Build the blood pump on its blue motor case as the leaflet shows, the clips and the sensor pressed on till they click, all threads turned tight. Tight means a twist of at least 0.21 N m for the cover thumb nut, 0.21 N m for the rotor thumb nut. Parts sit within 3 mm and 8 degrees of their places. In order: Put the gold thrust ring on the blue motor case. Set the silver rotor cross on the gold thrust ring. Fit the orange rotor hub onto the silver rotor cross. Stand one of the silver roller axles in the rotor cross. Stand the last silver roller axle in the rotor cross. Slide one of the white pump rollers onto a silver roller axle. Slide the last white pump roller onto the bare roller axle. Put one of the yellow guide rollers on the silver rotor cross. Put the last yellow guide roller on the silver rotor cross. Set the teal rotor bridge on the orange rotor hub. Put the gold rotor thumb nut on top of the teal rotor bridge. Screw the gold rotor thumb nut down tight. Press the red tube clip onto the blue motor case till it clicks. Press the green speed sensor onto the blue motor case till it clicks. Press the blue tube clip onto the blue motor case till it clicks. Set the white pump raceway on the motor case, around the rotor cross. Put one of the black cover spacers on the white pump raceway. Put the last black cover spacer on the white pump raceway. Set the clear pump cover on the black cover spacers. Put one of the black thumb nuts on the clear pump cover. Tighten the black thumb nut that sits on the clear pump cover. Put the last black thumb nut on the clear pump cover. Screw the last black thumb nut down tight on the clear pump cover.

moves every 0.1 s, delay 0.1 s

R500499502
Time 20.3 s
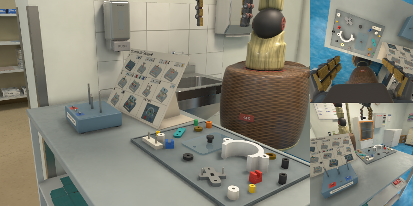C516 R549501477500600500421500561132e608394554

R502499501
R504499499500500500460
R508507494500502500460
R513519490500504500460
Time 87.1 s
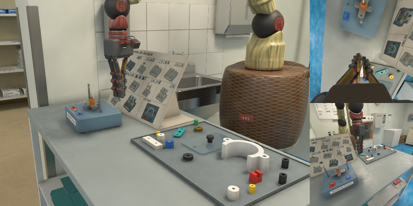C516 R467554495500600499566501575004e549429533

R464475535501502500500
R464478535501502500500
R464482535500503500500
R468491532
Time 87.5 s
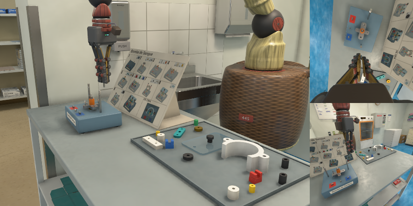C516 R452545509500600500568500573004e543431540

R474501527500502501500
R484516518
R491526510
R498532504
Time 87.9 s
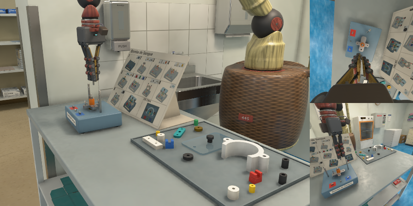C516 R442548519500600500570500571004e536436545

R500529501
R502521500
R503514500
R502506501
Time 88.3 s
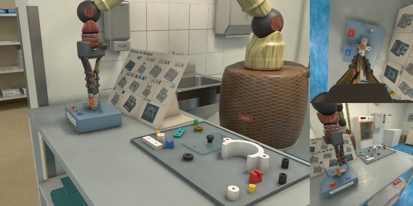C516 R441559519500600500570500571004e532442545

R502502501
R501500500
hold
hold
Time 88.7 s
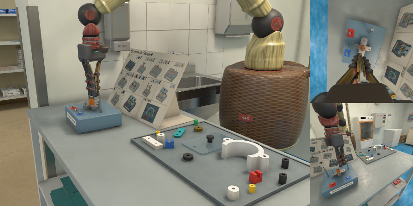C516 R441561519500600500570500571004e532443545

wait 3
R502497500
R503497500
Re494502496
hold
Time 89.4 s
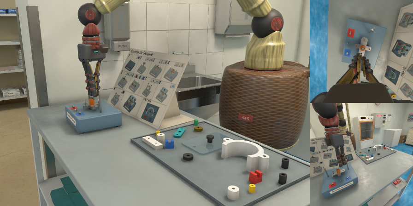C516 R441561519500600500570500571004e532443544

hold
hold
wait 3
R502504500
R502509500
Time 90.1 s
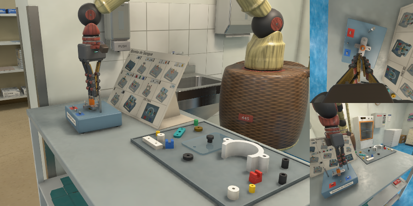C516 R441561519500600500570500571004e532442544

R502513500
R501511500
R501509500
R502506500
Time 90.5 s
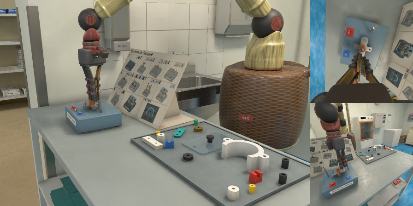C516 R441566519500600500570500571004e530445544

R502504500
R502503501
R502501501
hold
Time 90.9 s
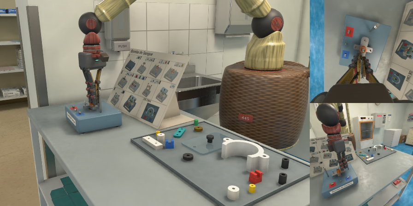C516 R441569519500600500570500571004e530446544

R502499500
hold
hold
hold
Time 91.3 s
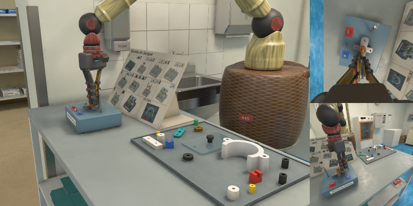C516 R441569519499600500570500571004e530447544

R502498500500500500510
hold
hold
hold
hold
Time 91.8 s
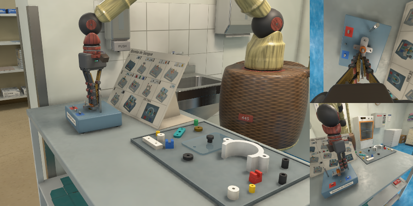C516 R441569519500600500570500571009e530447544

hold
hold
hold
R501492500
R501484500
